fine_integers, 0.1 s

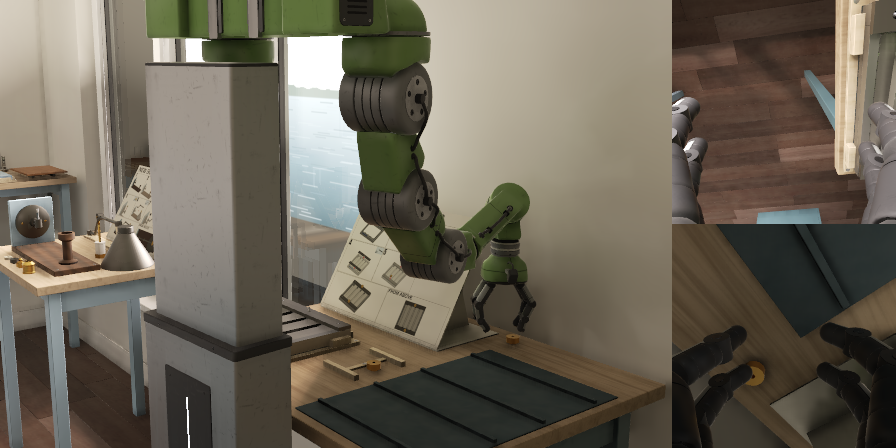R 535 -90 62, -1 0 -100, -78 63 1, 56, tips 18 -36 147, 18 36 146, -18 36 147, -18 -36 147. L 271 552 148, 0 0 -100, -23 -97 0, 126, tips 18 74 147, 18 -74 147, -18 -74 147, -18 74 147. Base. Camera -861 -1152 626, 65 74 -20, 75 -66 0
53480,-8960,6222,13493,-28241,-119,5644,1821,-3628,14653,1842,3617,14647,-1842,3569,14699,-1842,-3597,14668,27071,55229,14800,-31191,3645,-11,12610,1844,7399,14658,1842,-7408,14653,-1842,-7407,14654,-1842,7406,14655,0,0,0

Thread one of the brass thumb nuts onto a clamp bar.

58772,-6895,5833,12559,-28831,51,5639,1820,-3648,14737,1842,3609,14704,-1842,3609,14703,-1842,-3654,14681,27018,55265,14786,-31196,3642,-5,12610,1843,7402,14656,1842,-7409,14653,-1842,-7409,14653,-1842,7409,14653,10,-2,-2
